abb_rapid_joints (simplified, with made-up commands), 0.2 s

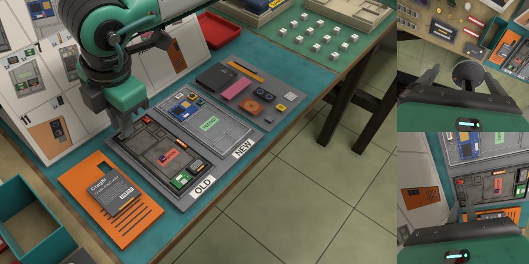R joints 90 33 -96 98 -93 84 -11, 601 -129 42, 4 -2 -100, -97 24 -4, 16. L joints 103 45 -81 113 -74 103 -109, 499 184 234, 0 0 -100, 0 -100 0, 110. Torso joints 530. Camera 306 128 467, 31 -56 -77, -87 -49 1
T_ROB_R: MoveAbsJ [90.3,33.1,-95.6,98.3,-93.2,84.5,-10.8], v10, fine, tool0;
T_ROB_R: g_MoveTo 16.0;
T_ROB_L: MoveAbsJ [102.6,44.7,-80.7,113.4,-74.3,102.9,-108.8], v10, fine, tool0;
T_ROB_L: g_MoveTo 110.0;
Set_torso [530.2];

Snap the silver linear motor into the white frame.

T_ROB_R: MoveAbsJ [89.9,32.4,-95.7,98.0,-93.7,84.1,-10.3], v40, fine, tool0;
